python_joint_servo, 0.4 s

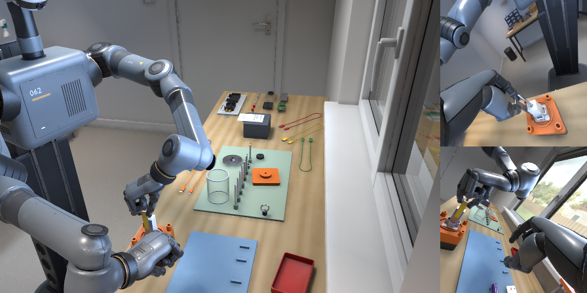R joints 64 35 -29 32 117 -86 -86, 694 -183 177, 4 50 -87, 8 86 50, 18, tips 17 23 123, 26 70 125, 6 44 75, -13 40 67. L joints 90 18 -101 44 -30 84 70, 527 -86 173, -5 0 -100, 78 63 -3, 1, tips 17 -34 124, 25 -58 125, 6 -45 64, -14 -43 57. Torso joints 678. Base. Camera 1133 -595 797, -50 71 -49, 83 56 -3
right.servo_j([1.120, 0.609, -0.508, 0.551, 2.050, -1.509, -1.506])
right.gripper.move(0.018)
right.move_thumb(0.017, 0.023, 0.123)
right.move_index(0.026, 0.070, 0.125)
right.move_middle(0.006, 0.044, 0.075)
right.move_ring(-0.013, 0.040, 0.067)
left.servo_j([1.573, 0.319, -1.770, 0.772, -0.532, 1.462, 1.224])
left.gripper.move(0.001)
left.move_thumb(0.017, -0.034, 0.124)
left.move_index(0.025, -0.058, 0.125)
left.move_middle(0.006, -0.045, 0.064)
left.move_ring(-0.014, -0.043, 0.057)
torso.move(0.678)
base.move(0.000, 0.000, 0.000)

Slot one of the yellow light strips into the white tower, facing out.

right.servo_j([1.120, 0.610, -0.508, 0.552, 2.050, -1.509, -1.505])
right.move_middle(0.006, 0.044, 0.076)
left.servo_j([1.567, 0.350, -1.768, 0.815, -0.541, 1.446, 1.225])
left.gripper.move(0.000)
left.move_thumb(0.020, -0.046, 0.120)
left.move_index(0.024, -0.046, 0.120)
left.move_ring(-0.013, -0.043, 0.057)
